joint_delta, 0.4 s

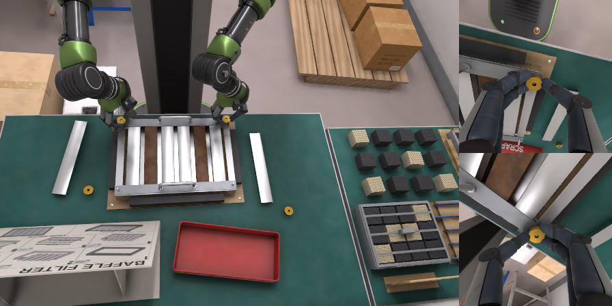R joints -5 -19 93 30 -100 49, 264 -151 55, 1 0 -100, 69 -72 1, 14, tips 0 -16 144, 12 16 146, -12 14 147. L joints -34 -20 94 -29 -101 -46, 261 160 54, 1 -1 -100, -14 99 -2, 14, tips 0 16 145, 12 -14 146, -12 -16 146. Torso joints 840. Base. Camera 787 3 877, -44 16 -88, 9 99 14

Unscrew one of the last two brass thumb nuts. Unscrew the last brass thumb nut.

R362544468237357067486t500514494i500490497m500488496 L646539473767372926486t500486495i500512496m500512496 B500500500
